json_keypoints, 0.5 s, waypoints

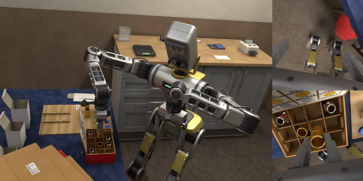R 430 -194 131, 0 0 -100, -68 -73 0, 28. L 376 148 263, 0 0 -100, 0 -100 0, 110. Base. Camera 1248 521 995, -72 -47 -50, -59 80 11
{"right": {"points": [430.3, -193.9, 250.9, 446.7, -176.7, 130.8, 413.7, -211.8, 130.9]}, "left": {"points": [376.1, 147.8, 383.0, 376.3, 82.7, 263.0, 376.1, 212.7, 262.9]}, "base": [0.0, 0.0, 0.000]}

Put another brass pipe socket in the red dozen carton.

{"right": {"points": [430.2, -195.5, 227.5, 437.4, -188.1, 107.5, 423.6, -202.8, 107.4]}, "left": {"points": [375.9, 147.5, 383.0, 376.0, 82.5, 263.1, 375.8, 212.5, 263.0]}, "base": [-0.2, 0.0, 0.000]}
